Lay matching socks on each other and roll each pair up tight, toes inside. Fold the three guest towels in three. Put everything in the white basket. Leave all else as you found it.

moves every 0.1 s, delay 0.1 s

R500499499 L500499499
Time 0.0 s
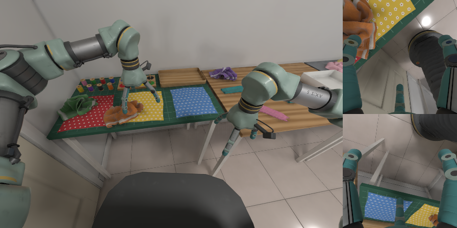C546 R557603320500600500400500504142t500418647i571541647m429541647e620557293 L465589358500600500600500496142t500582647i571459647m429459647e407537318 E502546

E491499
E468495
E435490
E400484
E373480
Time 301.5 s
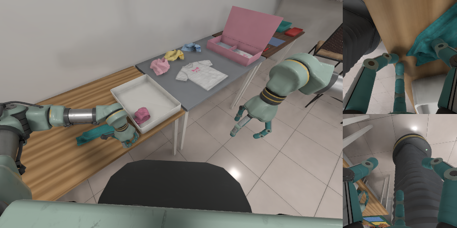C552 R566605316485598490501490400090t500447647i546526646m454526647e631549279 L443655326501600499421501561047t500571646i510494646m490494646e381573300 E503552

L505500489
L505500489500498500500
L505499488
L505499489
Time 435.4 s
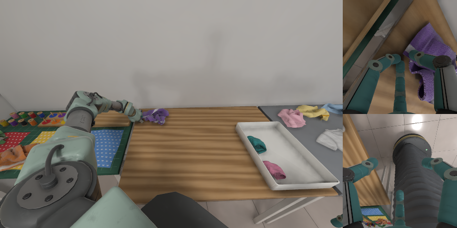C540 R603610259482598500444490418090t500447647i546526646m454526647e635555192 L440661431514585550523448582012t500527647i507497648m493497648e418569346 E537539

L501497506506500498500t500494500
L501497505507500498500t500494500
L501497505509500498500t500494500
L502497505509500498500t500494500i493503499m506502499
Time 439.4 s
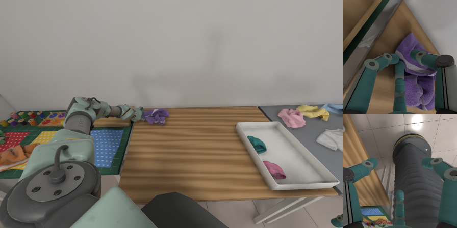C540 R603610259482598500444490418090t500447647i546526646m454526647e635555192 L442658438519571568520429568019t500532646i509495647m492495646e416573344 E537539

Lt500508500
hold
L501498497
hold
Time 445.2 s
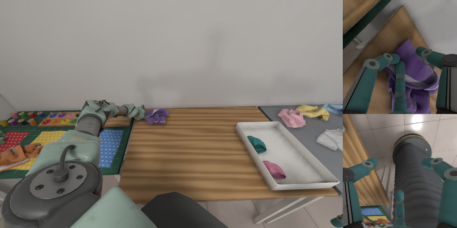C540 R603610259482598500444490418090t500447647i546526646m454526647e634555192 L444660444512571569512430570024t500542646i508496646m492497646e424578347 E537539

L504498478496498501500
L504497476495497501500
L505498475495497501500
L504498474495497501500
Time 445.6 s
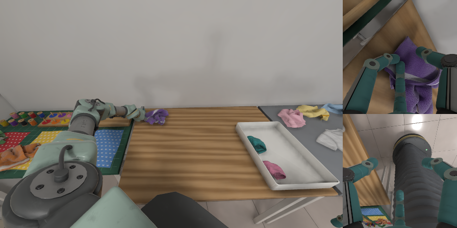C540 R603610259482598500444490418090t500447647i546526646m454526647e635555192 L445660438509574566510433574024t500542646i508496646m492497646e419576345 E537539

L505498474494497501500
L505498474494497500500
L505498474493497500500
L505498475493496500500
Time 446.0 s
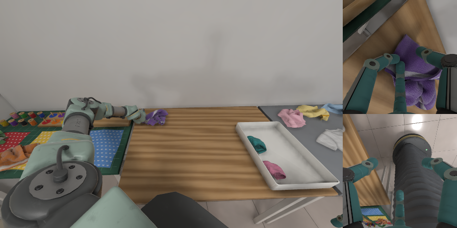C540 R603610259482598500444490418090t500447647i546526646m454526647e635555192 L446660430507578562508438578024t500542646i508496646m492497646e415573344 E537539

L506498475492496500500
L506498475492496500500
L506498475492496500500
L507498475492496501500
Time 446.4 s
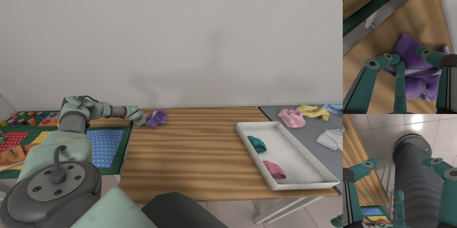C540 R603610259482598500444490418090t500447647i546526646m454526647e635555192 L448660423504583556505444583024t500542646i508496646m492497646e412571343 E537539

L507499475492496501500
L507499475492496501500
L507499475492496500500e501494502
L507499475492496500500
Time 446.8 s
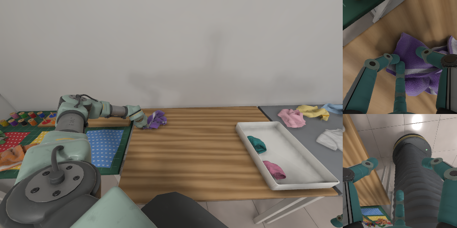C540 R603610259482598500444490418090t500447647i546526646m454526647e635555192 L450660415501587549502451587024t500542646i508495646m492497646e411569342 E537539

L507499476491496500500
L507499476491496500500
L507499476492497500500
L507499475493497500500
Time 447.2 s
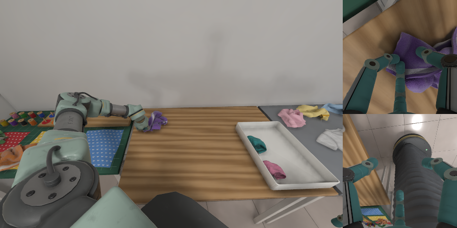C540 R603610259482598500444490418090t500447647i546526646m454526647e635555192 L452660408499591541498459591024t500542646i508495646m492497646e410567343 E537539

L507499475494497500500
L507499475494497500500
L507499475494497500500
L508499476494496499500
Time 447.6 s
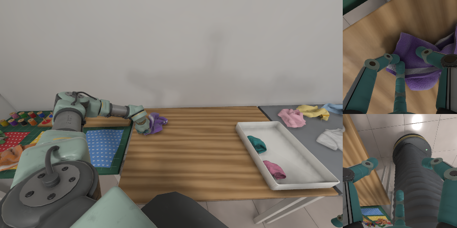C540 R603610259482598500444490418090t500447647i546526646m454526647e635555192 L454660401498594534495466594024t500542646i508495646m492497646e410566342 E537539

L508499476494496499500
L508500476495496499500
L507500476495497500500
L507500476495497500500
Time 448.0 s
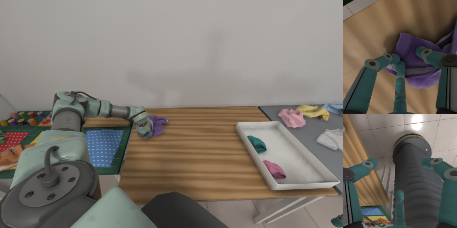C540 R603610259482598500444490418090t500447647i546526646m454526647e635555192 L456660393497596528491471595024t500542646i508495646m492497646e409566342 E537539

L507499477495497500500
L507499479495497499500
L506499482496498499500
L505500486497498499500
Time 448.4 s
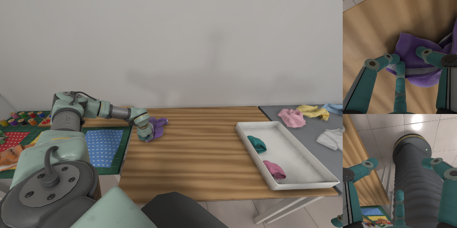C540 R603610259482598500444490418090t500447647i546526646m454526647e635555192 L458660386497597523488476596024t500542646i508496646m492497645e409566342 E537539

L503500490
L502500494499499500500
hold
hold
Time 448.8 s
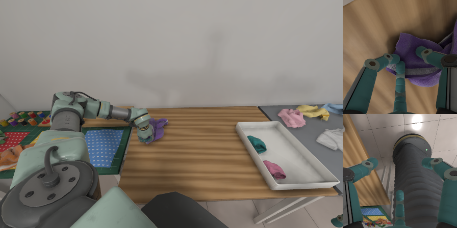C540 R603610259482598500444490418090t500447647i546526646m454526647e635555192 L459660383497598521486479597024t500542646i508496646m492497645e408566342 E537539

hold
L500500500498500500500
L500500501497500499500
L499500501495500499500
L499500502493500499500
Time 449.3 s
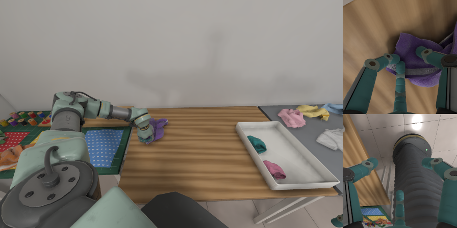C540 R603610259482598500444490418090t500447647i546526646m454526647e635555192 L459660383497598520486480597023t500542646i508496646m492497645e409566342 E537539

L499500502492500499500
L499501503491500498500
L499501502491500498500
L499501502491500498500
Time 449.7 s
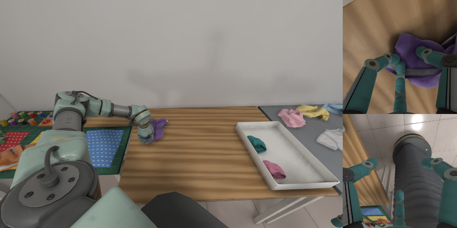C540 R603610259482598500444490418090t500447647i546526646m454526647e634555192 L459660384498599512486488598024t500542646i508495646m492497645e410566343 E537539

L500501502492501499500
L500501502494501499500
hold
L500501500498500499500
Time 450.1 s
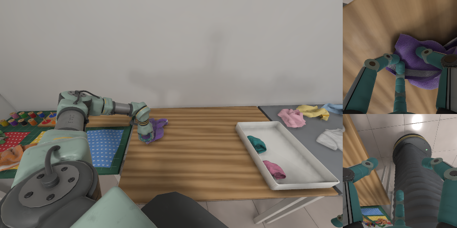C540 R603610259482598500444490418090t500447647i546526646m454526647e635555192 L459660384499600503486497599024t500541646i508495646m493497645e412566344 E537539

hold
hold
hold
Lt500497500i497502500m502500501
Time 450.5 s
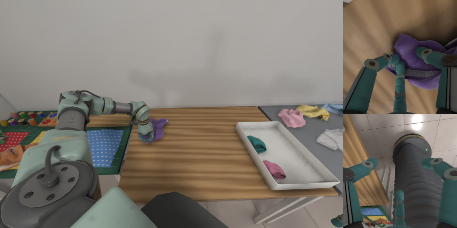C540 R603610259482598500444490418090t500447647i546526646m454526647e635555192 L459660384500600501486499599024t500541646i508495646m493497645e412566344 E537539

Lt500496500m503501501
Li496502500
L499502500t500496501i495503500m504501501
L499502500t500496500m505502500
Lt500495500i499500499m505502500
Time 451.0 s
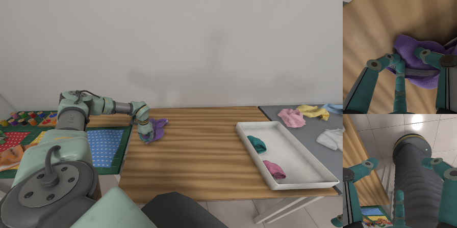C540 R603610259482598500444490418090t500447647i546526646m454526647e634555192 L459660384500600501486499599019t500538647i508496648m494498647e412566344 E537539

L499502500t500494499m505502499
Lt500495500m503500499
Lt500495500
Lt500495500
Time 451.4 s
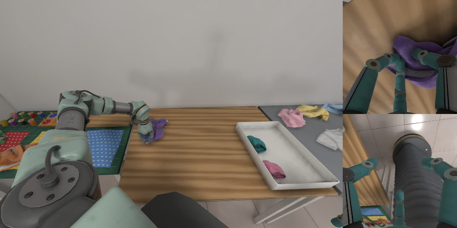C540 R603610260482598500444490418090t500447647i546526646m454526647e634555192 L460660384500600501486499599015t500533647i509496647m497499647e412566344 E537539

L498501500t500495500
Lt500494500
Lt500494500
L499502500t500494500
Lt500494500
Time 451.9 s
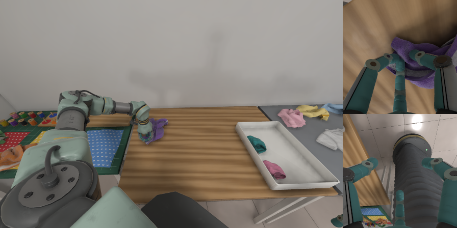C540 R603610259482598500444490418090t500447647i546526646m454526647e634555192 L459660384500600501486499599012t500528647i509495647m497499647e412566344 E537539

Lt500494499
Lt500493499
Lt500494498i493504496m506503496
Lt500488495i485509491m515508490
Lt500482492i477513485m522513484
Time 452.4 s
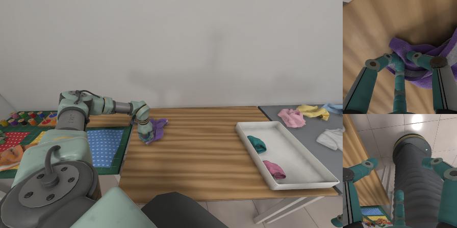C540 R603610259482598500444490418090t500447647i546526646m454526647e634555192 L460660385500600501486499599008t500523647i509495647m498499647e412566344 E537539

Lt500483492i477513483m522511483
L499501499
hold
hold
L499502500
hold
hold
L499501500
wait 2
L499496500
L499490500
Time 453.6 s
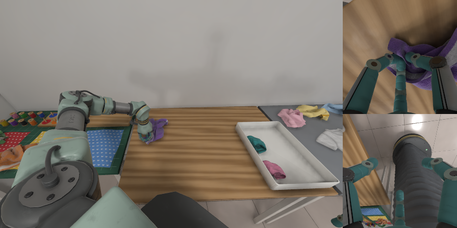C540 R603610259482598500444490418090t500447647i546526646m454526647e634555192 L459660384500600501486499599005t500521646i507497646m499502646e412566344 E537539

L500482500
L500475500501500501500
L500468499
L501464499
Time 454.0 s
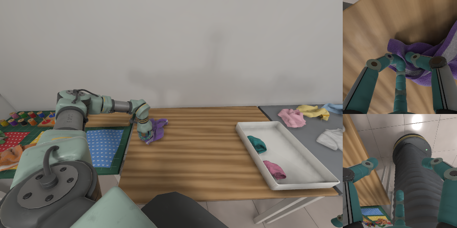C540 R603610259482598500444490418090t500447647i546526646m454526647e635555192 L459657384500600501486499599005t500520646i507497646m499502646e411565343 E537539

L501462499
L501462499501499500500
L502462499502499500500
L503462497503500500500
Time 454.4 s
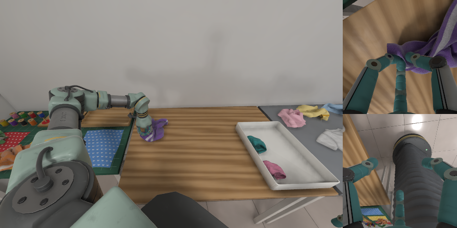C540 R603610259482598500444490418090t500447647i546526646m454526647e635555192 L459646384499600502486498599005t500520646i507497646m499502646e408561342 E537539

L504461496503500501500
L504461495503500501500
L506461495503500501500
L506461495
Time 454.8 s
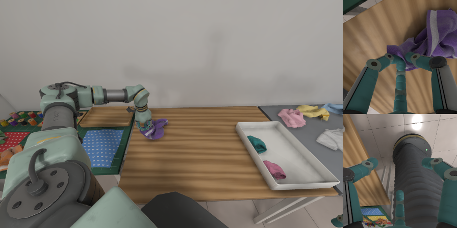C540 R603610259482598500444490418090t500447647i546526646m454526647e635555192 L461634384499600505486495599005t500520646i507497646m499502646e406557340 E537539

L507461494503500500500
L507461493
L508462493503500501500e501488500
L508462492503500501500e504486502
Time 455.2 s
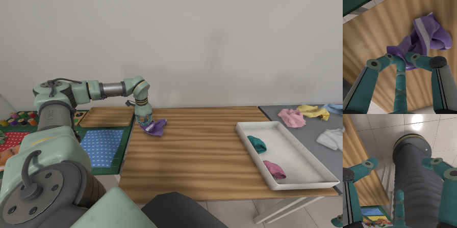C540 R603610259482598500444490418090t500447647i546526646m454526647e635555192 L463623382499600508486492599005t500520646i507497646m499502646e404555339 E537539

L509462492503500501500
L509463492
L510463491503500500500
L510464491
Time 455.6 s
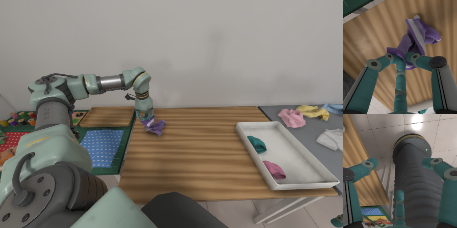C540 R603610259482598500444490418090t500447647i546526646m454526647e635555192 L465612381498599511486489598005t500521646i507497646m499502646e405551340 E537539

L510464491503500501500
L510465491504500501500
L510466491504500501500
L510466489504500501500
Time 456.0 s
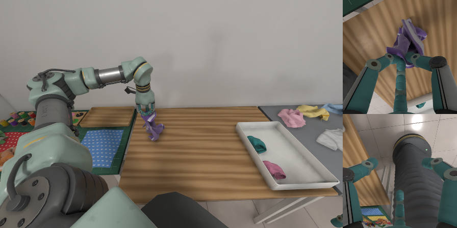C540 R603610259482598500444490418090t500447647i546526646m454526647e635555192 L468601378498599514486486598005t500521646i507497646m499502646e406548340 E537539

L511466489504500501500
L511466488505500501500
L512467487505500501500
L512467487505500500500
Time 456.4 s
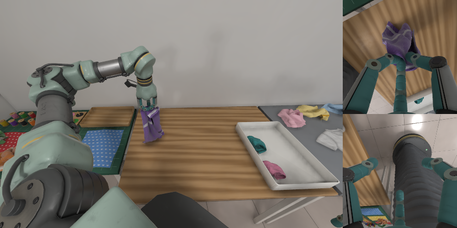C540 R603610259482598500444490418090t500447647i546526646m454526647e635555192 L472591375497598518486481597005t500521646i507497646m499502646e408544341 E537539

L513467485505500500500
L513467485504500500500
L514467484505500501500
L515467484504500501500
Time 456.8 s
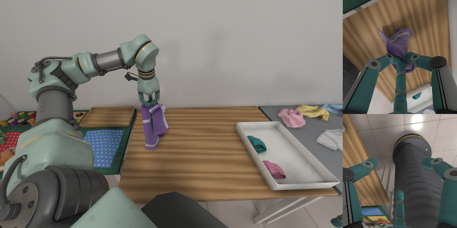C540 R603610259482598500444490418090t500447647i546526646m454526647e634555192 L475581372497597524486476596005t500521646i507498646m499502645e410539342 E537539

L515468483505500501500
L516469482504500501500
L516469481505500501500
L516469481504500501500
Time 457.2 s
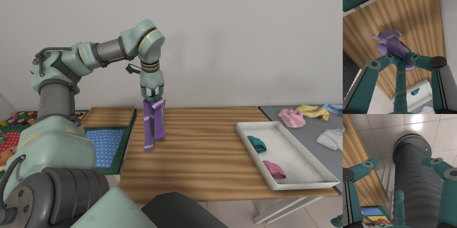C540 R603610259482598500444490418090t500447647i546526646m454526647e634555192 L480572367496596528486471595005t500521646i507498646m499502645e415533343 E537539

L516469480505500501500
L517469480505500501500
L518470479505500501500
L518470479504500500500
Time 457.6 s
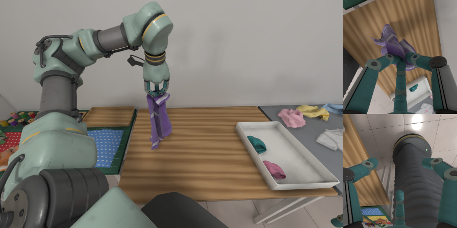C540 R603610259482598500444490418090t500447647i546526646m454526647e634555192 L485563362495594533487466593005t500521646i507498646m499502645e421526344 E537539

L518471479504500500500
L518472479504500500500e522470495
L518473479504500501500e521468493
L517475480504500501500e521470492
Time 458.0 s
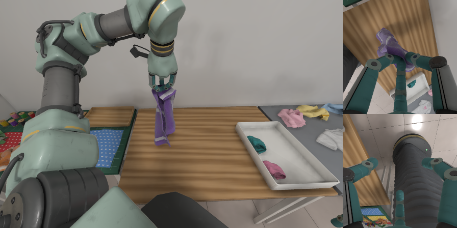C540 R603610259482598500444490418090t500447647i546526646m454526647e634555192 L491554356494593537487462592005t500521646i507498646m499502645e427518343 E537539

L514479482504500501500e518477494
L511484486e515484496
L506489491
hold
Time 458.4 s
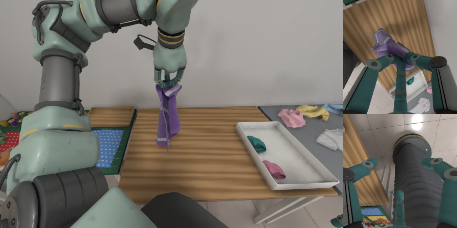C540 R603610259482598500444490418090t500447647i546526646m454526647e634555192 L496547350493591541487458590005t500521646i507498646m499502645e433510341 E537539

L500497498
hold
hold
hold
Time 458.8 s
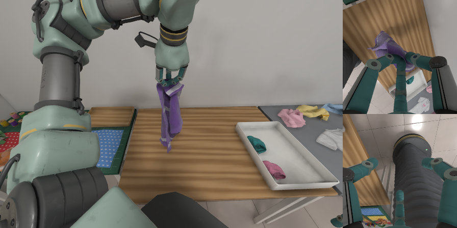C540 R603610259482598500444490418090t500447647i546526646m454526647e634555192 L497546349493591542487458590005t500521646i507498646m499502645e434508340 E537539

L499499499
L498500500
hold
hold
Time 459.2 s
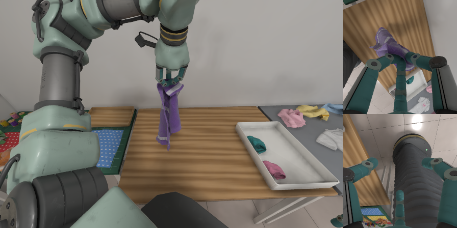C540 R603610259482598500444490418090t500447647i546526646m454526647e634555192 L497546349493591542487458590005t500521646i507498646m499502645e434508340 E537539

hold
hold
hold
hold
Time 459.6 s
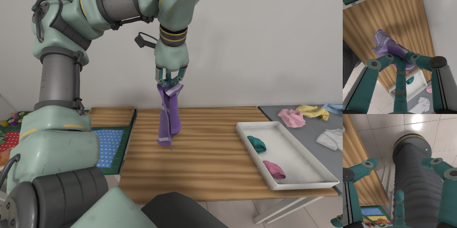C540 R603610259482598500444490418090t500447647i546526646m454526647e634555192 L496546350493591542487458590005t500521646i507498646m499502645e434509341 E537539

hold
hold
hold
hold
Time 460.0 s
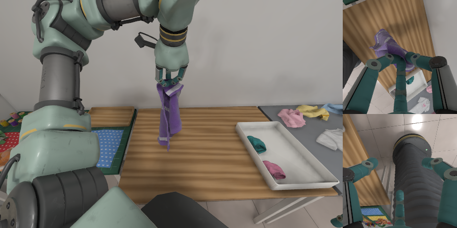C540 R603610259482598500444490418090t500447647i546526646m454526647e634555192 L496546350493591542487458590005t500521646i507498646m499502645e434509341 E537539

hold
hold
hold
hold
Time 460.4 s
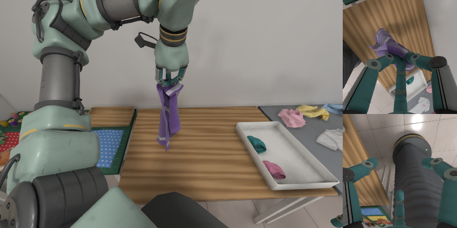C540 R603610259482598500444490418090t500447647i546526646m454526647e634555192 L496546350493591542487458590005t500521646i507498646m499502645e434509341 E537539

hold
hold
hold
hold
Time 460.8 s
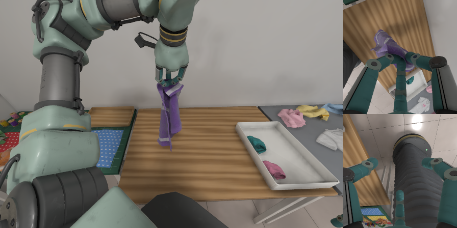C540 R603610259482598500444490418090t500447647i546526646m454526647e634555192 L496546350493591542487458590005t500521646i507498646m499502645e434509341 E537539

hold
hold
hold
hold
